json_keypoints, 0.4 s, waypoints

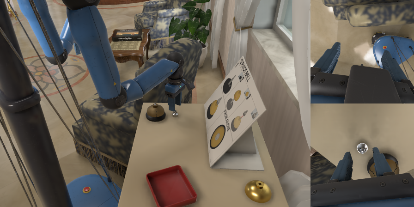R 455 -216 59, 1 0 -100, -97 -23 -1, 46. L 384 485 134, 0 0 -100, 0 -100 0, 94. Base. Camera -293 -934 738, 55 63 -54, 74 -67 -4
{"right": {"points": [454.1, -216.0, 178.5, 487.1, -208.1, 58.8, 423.0, -223.5, 58.3]}, "left": {"points": [383.9, 484.8, 253.8, 383.9, 427.8, 133.8, 383.9, 541.8, 133.8]}, "base": [0.0, 0.0, 0.000]}

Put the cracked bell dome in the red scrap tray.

{"right": {"points": [413.3, -175.9, 217.0, 445.3, -168.0, 97.0, 381.2, -183.4, 97.0]}, "left": {"points": [383.8, 484.8, 253.8, 383.8, 427.8, 133.8, 383.8, 541.8, 133.8]}, "base": [0.0, -0.2, 0.001]}
